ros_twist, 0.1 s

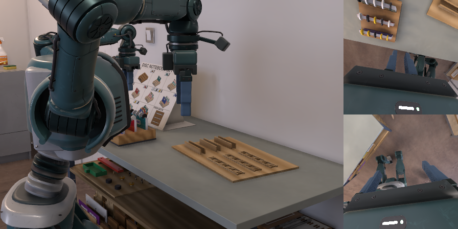R 290 -200 338, 0 0 -100, 0 -100 0, 110. L 143 562 246, 0 0 -100, 51 -86 0, 20. Base. Camera 203 -1163 546, 6 97 -23, 100 -6 0

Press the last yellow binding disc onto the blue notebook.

finished: true
